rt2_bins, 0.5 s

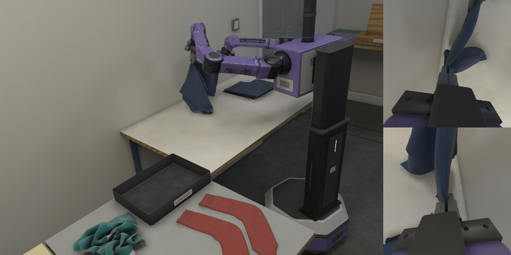R 624 182 214, 28 52 -81, 89 19 42, 9. L 587 365 331, 42 -1 -91, -89 -18 -42, 5. Base. Camera -1062 1425 900, 76 -46 -46, -56 -82 -10

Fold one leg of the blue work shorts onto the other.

0 118 110 123 95 119 112 241 117 122 94 128 128 128 255 128 128 128
